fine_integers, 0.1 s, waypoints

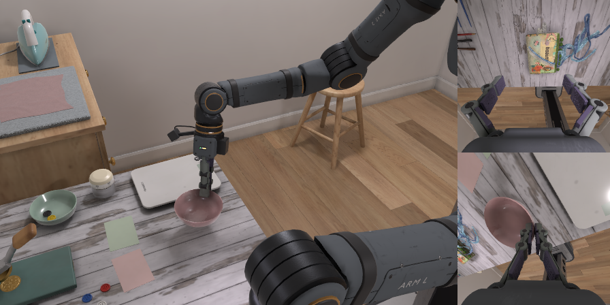R 521 -351 81, 19 23 -96, -60 -74 -29, 4. L 640 216 259, 0 0 -100, 0 -100 0, 106. Camera 772 394 782, -31 -74 -60, -92 40 -1
52130,-35061,8108,-26946,9526,-1479,419,64032,21622,25878,-31415,-25,38,10600

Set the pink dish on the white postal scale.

52399,-44858,8214,-25006,14138,-2207,0,64091,21585,25874,-31414,-25,19,10600
